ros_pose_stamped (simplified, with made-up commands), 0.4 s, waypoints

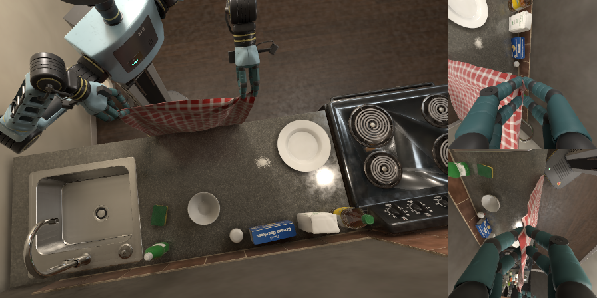R 329 -250 1454, 31 15 -94, -71 69 -12, 0, tips 18 -1 130, 19 10 132, -19 12 131, -19 -2 130. L 603 26 1462, 52 -52 -67, 48 -48 74, 0, tips 18 5 132, 19 -6 132, -19 -6 132, -19 7 133. Camera 740 -278 2153, -13 17 -98, 81 59 -1
right_pose: {position: {x: 0.3287, y: -0.2499, z: 1.4535}, orientation: {x: -0.391, y: 0.904, z: 0.009, w: 0.174}}
right_gripper: {position: 0.0000}
right_thumb: {thumb_x: 0.0177, thumb_y: -0.0006, thumb_z: 0.1304}
right_index: {index_x: 0.0186, index_y: 0.0097, index_z: 0.1323}
right_middle: {middle_x: -0.0186, middle_y: 0.0122, middle_z: 0.1306}
right_ring: {ring_x: -0.0186, ring_y: -0.0018, ring_z: 0.1298}
left_pose: {position: {x: 0.6030, y: 0.0258, z: 1.4621}, orientation: {x: 0.845, y: 0.351, z: 0.156, w: 0.372}}
left_gripper: {position: 0.0000}
left_thumb: {thumb_x: 0.0183, thumb_y: 0.0048, thumb_z: 0.1320}
left_index: {index_x: 0.0186, index_y: -0.0056, index_z: 0.1321}
left_middle: {middle_x: -0.0186, middle_y: -0.0061, middle_z: 0.1324}
left_ring: {ring_x: -0.0186, ring_y: 0.0071, ring_z: 0.1329}

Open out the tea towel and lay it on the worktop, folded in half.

right_pose: {position: {x: 0.3287, y: -0.2497, z: 1.4537}, orientation: {x: -0.391, y: 0.904, z: 0.009, w: 0.174}}
right_thumb: {thumb_x: 0.0188, thumb_y: 0.0220, thumb_z: 0.1161}
right_index: {index_x: 0.0186, index_y: -0.0276, index_z: 0.1061}
right_middle: {middle_x: -0.0186, middle_y: -0.0214, middle_z: 0.1094}
right_ring: {ring_x: -0.0186, ring_y: 0.0281, ring_z: 0.1068}
left_pose: {position: {x: 0.6028, y: 0.0264, z: 1.4624}, orientation: {x: 0.845, y: 0.351, z: 0.156, w: 0.372}}
left_thumb: {thumb_x: 0.0186, thumb_y: -0.0213, thumb_z: 0.1155}
left_index: {index_x: 0.0186, index_y: 0.0318, index_z: 0.1046}
left_middle: {middle_x: -0.0186, middle_y: 0.0315, middle_z: 0.1042}
left_ring: {ring_x: -0.0186, ring_y: -0.0317, ring_z: 0.1042}
